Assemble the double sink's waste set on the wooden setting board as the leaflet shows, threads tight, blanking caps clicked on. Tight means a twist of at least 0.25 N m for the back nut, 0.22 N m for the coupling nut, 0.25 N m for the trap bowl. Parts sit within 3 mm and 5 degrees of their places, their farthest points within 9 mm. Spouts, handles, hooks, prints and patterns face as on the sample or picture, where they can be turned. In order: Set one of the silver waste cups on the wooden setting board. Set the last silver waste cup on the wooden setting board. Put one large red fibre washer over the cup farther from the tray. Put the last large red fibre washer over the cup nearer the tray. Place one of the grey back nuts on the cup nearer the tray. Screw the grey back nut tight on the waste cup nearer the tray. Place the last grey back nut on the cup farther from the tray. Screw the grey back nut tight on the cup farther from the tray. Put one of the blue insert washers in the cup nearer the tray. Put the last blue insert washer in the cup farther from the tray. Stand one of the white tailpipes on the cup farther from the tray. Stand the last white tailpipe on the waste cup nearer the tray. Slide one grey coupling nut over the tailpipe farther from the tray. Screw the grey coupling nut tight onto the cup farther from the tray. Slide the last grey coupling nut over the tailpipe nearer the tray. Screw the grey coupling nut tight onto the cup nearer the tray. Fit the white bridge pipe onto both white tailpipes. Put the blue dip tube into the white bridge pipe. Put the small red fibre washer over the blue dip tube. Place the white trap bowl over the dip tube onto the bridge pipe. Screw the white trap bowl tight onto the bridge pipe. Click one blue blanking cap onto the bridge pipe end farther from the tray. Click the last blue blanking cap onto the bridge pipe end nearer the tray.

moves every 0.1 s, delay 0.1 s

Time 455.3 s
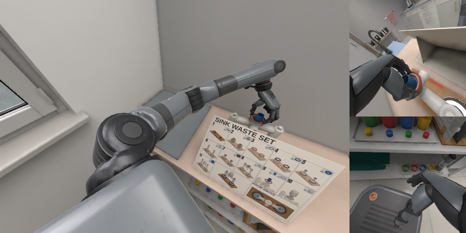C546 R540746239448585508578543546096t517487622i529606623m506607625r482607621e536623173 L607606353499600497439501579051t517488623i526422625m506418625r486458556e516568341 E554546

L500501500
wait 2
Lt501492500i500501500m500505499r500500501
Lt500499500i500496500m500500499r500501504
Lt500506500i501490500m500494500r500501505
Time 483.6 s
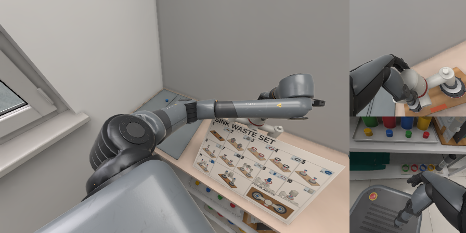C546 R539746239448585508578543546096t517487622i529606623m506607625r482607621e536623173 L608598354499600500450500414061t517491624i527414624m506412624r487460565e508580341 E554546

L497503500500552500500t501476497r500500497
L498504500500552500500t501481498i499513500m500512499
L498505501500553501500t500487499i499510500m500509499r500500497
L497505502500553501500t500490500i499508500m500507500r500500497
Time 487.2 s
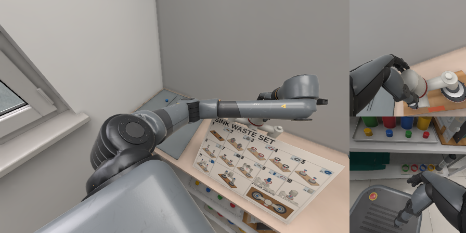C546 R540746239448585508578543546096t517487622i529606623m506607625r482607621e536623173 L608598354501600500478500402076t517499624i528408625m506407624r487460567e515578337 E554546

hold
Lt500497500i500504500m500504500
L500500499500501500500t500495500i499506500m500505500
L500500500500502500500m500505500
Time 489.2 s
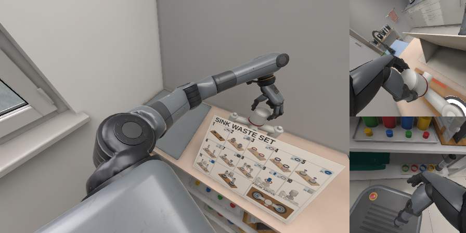C546 R540746240448585509578543546096t517487622i529606623m506607625r482607621e536623173 L608598355502600501451500587061t518493624i527415625m506414624r487459557e522561339 E554546

L499504500500506501500t499488500i500507500m500506500r500499499
Lt499489500m500505500r500499499
Lt500490500i500506500
L501501501500499501500t501495500i500503500m500503500
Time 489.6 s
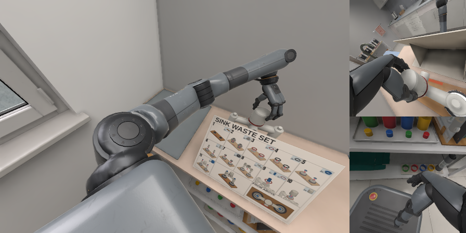C546 R540746239448585509578543546096t517487622i529606623m506607625r482607621e536623173 L608598354502600500460501592062t516493624i527415625m506414625r486457556e524559338 E554546

L501501500500498501500t501500500i500501500m500501500r500501501
L501501499500494502500t500501500i500499500m500499500
L500501500500489501500t500501500i500498500m500498500
L499501500500477501500t500501500i500497500m500497500
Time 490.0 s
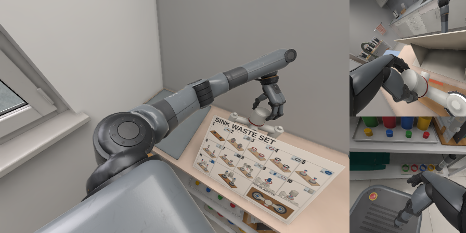C546 R540746239448585508578543546096t517487622i529606623m506607625r482607621e536623173 L608598354500600500454500589065t516495623i527414625m506414625r487458557e521561339 E554546

L499500500500461500500t500502500i500497500m500497500
L498499500500451499500t501505500i501494500m500495500r500501503
L498498499500447499500t500504500r500501505
L499499498499447499500t500502500i500497500r500501505
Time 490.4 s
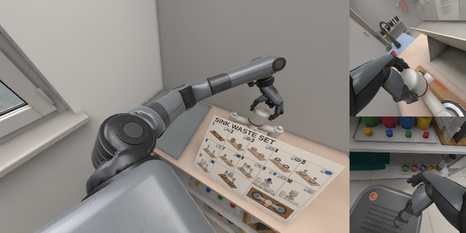C546 R540746239448585508578543546096t517487622i529606623m506607625r482607621e536623173 L607598354499600501412499548073t517498623i528409625m506409625r487459559e503572346 E554546

L501499497499447499500r500500506
L502500498499448499500r500500505
L502499499500448499500
L501499500500447500500
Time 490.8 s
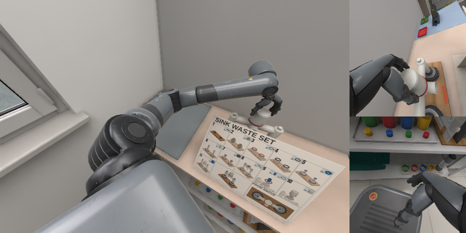C546 R540746239448585508578543546096t517487622i529606623m506607625r482607621e536623173 L607598354500600500404500472075t517499623i528407625m506408625r487459566e498576347 E554546

L501499500500447500500
L502500501499446500500
L502500501500447500500e539497481
L501499500500459500500
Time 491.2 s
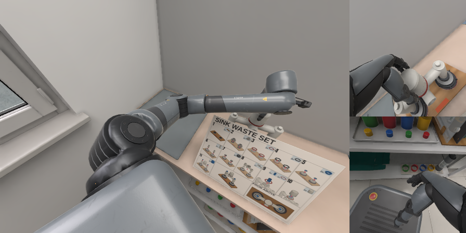C546 R540746239448585508578543546096t517487622i529606623m506607625r482607621e536623173 L608598354501600499452500412075t517499623i528407625m506408625r487459566e511578340 E554546

L500499500500480501500
L499500500500494501500
hold
hold
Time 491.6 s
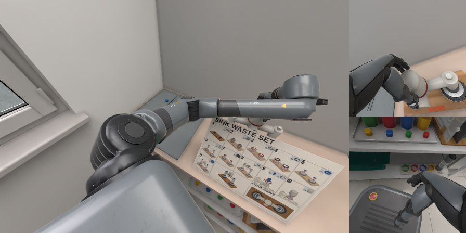C546 R539746239448585508578543546096t517487622i529606623m506607625r482607621e536623173 L608598354501600500478500402075t517499623i528407625m506408625r487459566e515577338 E554546

L500501499500501501500t500494500i500505500m500505500
L501501497500502501500
L500501497500503500500t500494500i500505500m500505500
L500501499500504500500t500499500i500501500m500500499
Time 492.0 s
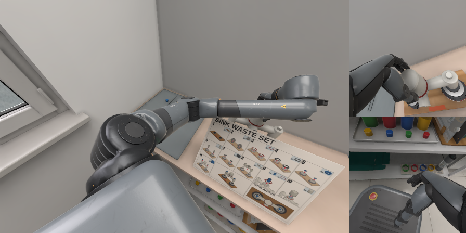C546 R539746239448585508578543546096t517487622i529606623m506607625r482607621e536623173 L608598354500600500476500403067t517495623i527411625m506411625r487459566e515577338 E554546

L500501500500516500500t500491500i500504500m500504499r500500499
L500501500500535500500t501478499i499510500m500510499r500500497
L499502500500547500500t502468495i499516499m500516498
L499503500500551500500t502473496i499513499m500515498r500500497
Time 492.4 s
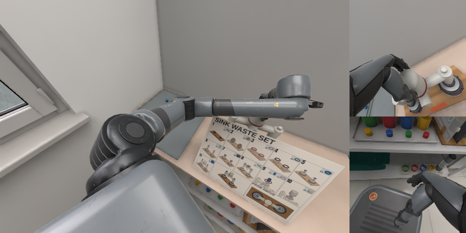C546 R539746239448585508578543546096t517487622i529606623m506607625r482607621e536623173 L608599354500600500444500417061t517491624i527414625m506412624r487459565e505578343 E554546

L499504500500552501500t501476497r500500497
L500504500500552501500t501481498i499510500m500512499
L500504500500553500500t501487499i499507500m500509499r500500497
L500504500500552500500t501490500i500505500m500507500
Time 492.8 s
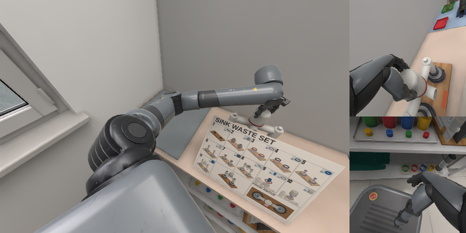C546 R540746239448585508578543546096t517487622i529606623m506607625r482607621e536623173 L608599354499600501402499480061t516491624i527415625m506413624r487459561e498575347 E554546

L500505500500552501500t501493500i500503500m500505500r500499497
L501505500500552501500t500494500
L501505500499552501500t500490500m500506500r500499498
L501504500499553501500t500486499i500505500m500507499r500499499
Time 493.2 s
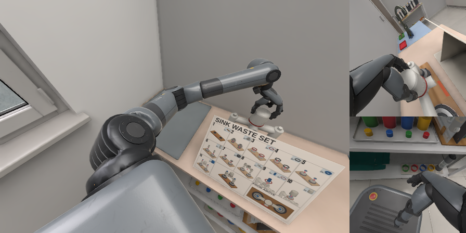C546 R540746239448585509578543546096t517487622i529606623m506607625r482607621e537623173 L608599354500600502416500554062t517493624i527415625m506413624r487458558e508569346 E554546

L501504499500551501500t500484499i500505500r500499499
L501504498500533501500
L501503498500513501500t500486499m500506500
Lt500487500i500504500r500500499
